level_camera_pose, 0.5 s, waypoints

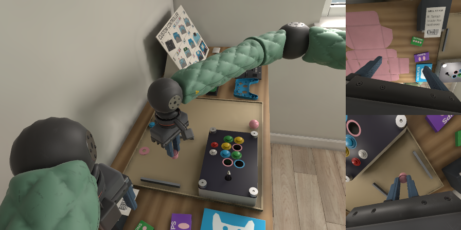R -61 550 478, -1 100 0, -66 0 -75, 19. L -158 404 176, 0 100 0, 53 0 85, 110. Base. Camera 1447, -7 65 76, 99 11 0
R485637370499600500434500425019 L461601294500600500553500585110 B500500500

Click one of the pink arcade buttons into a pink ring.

R517634364499600500424500435000
